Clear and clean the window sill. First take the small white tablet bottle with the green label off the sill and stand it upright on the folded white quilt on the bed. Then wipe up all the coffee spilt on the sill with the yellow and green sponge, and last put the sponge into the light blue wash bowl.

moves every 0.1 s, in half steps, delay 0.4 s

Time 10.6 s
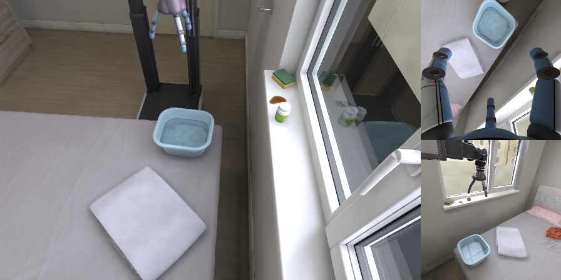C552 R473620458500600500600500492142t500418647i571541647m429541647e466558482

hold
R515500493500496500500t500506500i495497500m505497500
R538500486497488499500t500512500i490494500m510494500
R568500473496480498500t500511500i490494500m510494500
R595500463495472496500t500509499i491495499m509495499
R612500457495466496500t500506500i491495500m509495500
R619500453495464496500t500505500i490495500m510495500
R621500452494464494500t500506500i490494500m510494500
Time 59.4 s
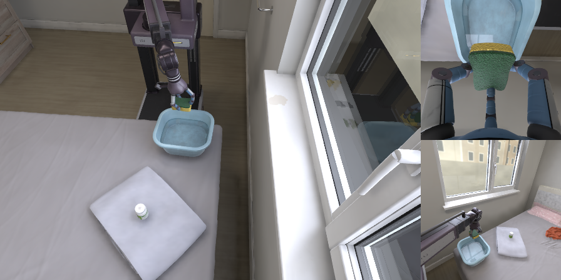C552 R472719475517599501554490584058t500463647i532519647m468519647e455657498

R500570500e499558498
R499570498e501558497
R499570498e501558497
R500570500e501558497
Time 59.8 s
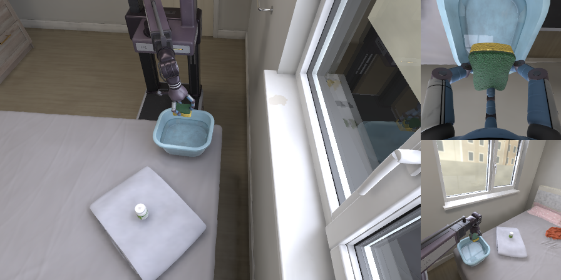C552 R472729475517599501554490584058t500463647i532519647m468519647e455667498

R500570500e502558499
R500572500e502558499
R500570500e501558497
R500570500e502558499
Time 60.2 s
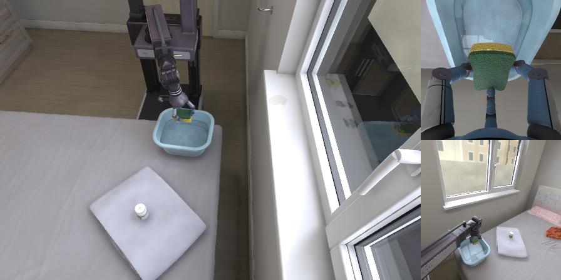C552 R472739475517599501554490584058t500463647i532519647m468519647e455677498

R500570500e502558499
R500570500e501558497
R500570500e502558499
R500570500e501558497
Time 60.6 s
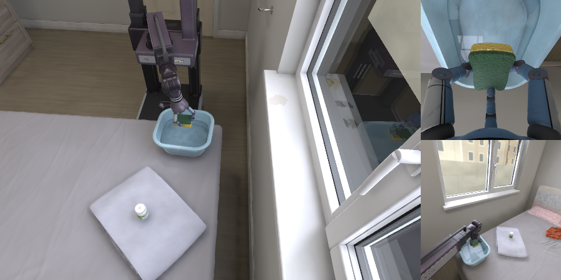C552 R472749475517599501554490584058t500463647i532519647m468519647e455687498

R500570500e501558497
R500570500e501558497
R500568500e499558498
R500564500e499558498
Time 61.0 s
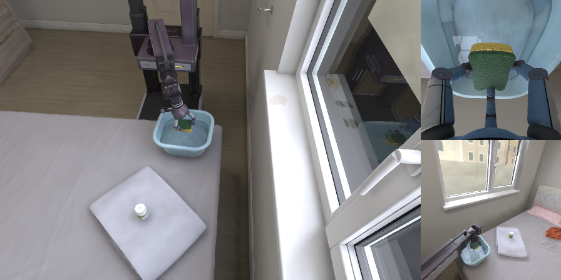C552 R472759475517599501554490584058t500463647i532519647m468519647e455697498

R500556500e496556498
R500546500e497546499
R500532500e499534498
R500520500e499520498
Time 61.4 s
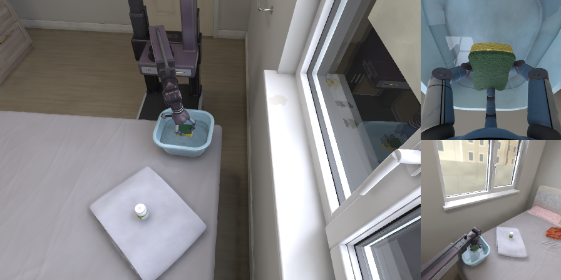C552 R472769475517598501554490584058t500463647i532519647m468519647e455707498

hold
hold
hold
hold
